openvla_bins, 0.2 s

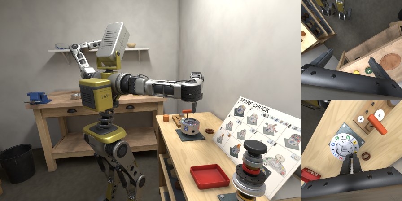R 273 62 988, 2 96 28, 50 -25 83, 8. L -317 -291 1359, 3 96 28, -78 -16 60, 110. Base. Camera 509, -3 -96 -28

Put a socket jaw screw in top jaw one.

136 143 103 128 145 132 0 128 128 128 128 128 128 255 128 128 128
